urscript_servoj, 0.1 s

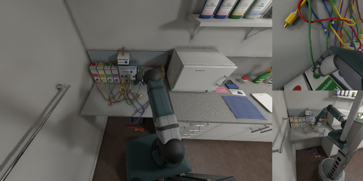R joints -2 61 73 16 -100, 767 -13 903, 51 -58 -64, 16 79 -59, 0, tips 15 36 124, 16 56 126, 6 44 74. Torso joints 712. Base. Head -10 49. Camera 17 160 1661, 64 -11 -76, -17 -99 0
servoj([-0.0321, 1.0602, 1.2757, 0.2744, -1.7444])
rq_move(255)
set_thumb([0.015, 0.036, 0.124])
set_index([0.016, 0.056, 0.126])
set_middle([0.006, 0.044, 0.074])
set_torso([0.712])
set_base([0.000, 0.000, 0.0000])
set_head([-0.1689, 0.8608])

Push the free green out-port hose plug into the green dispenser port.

rq_move(254)
set_thumb([0.016, 0.047, 0.121])
set_index([0.018, 0.042, 0.121])
set_middle([0.006, 0.044, 0.072])
set_base([0.000, 0.000, -0.0002])
set_head([-0.1712, 0.8611])
